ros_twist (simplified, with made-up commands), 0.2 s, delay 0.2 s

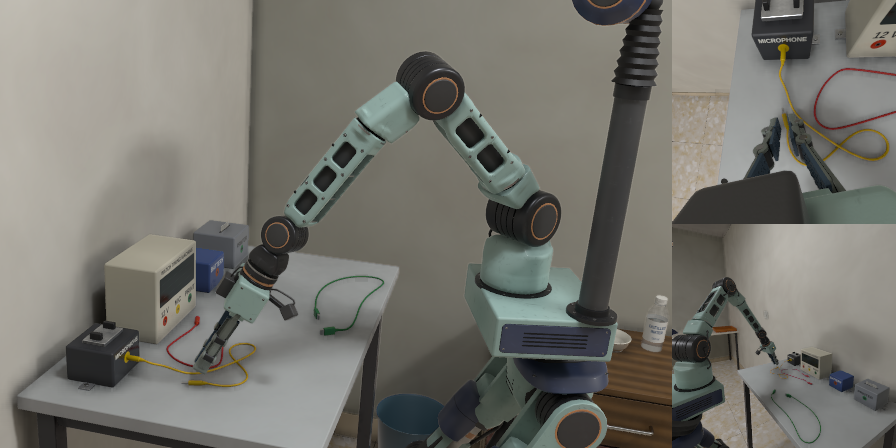R 618 142 55, 48 2 -87, 4 -100 0, 15. Base. Camera 451 1368 727, -4 -95 -31, -100 3 6

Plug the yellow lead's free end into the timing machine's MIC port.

twist: {linear: {x: 0.005, y: 0.002, z: -0.010}, angular: {x: 0.00, y: 0.00, z: 0.00}}
gripper: {position: 0.015}
cmd_vel: {linear: {x: 0.000, y: 0.000}, angular: {z: 0.00}}
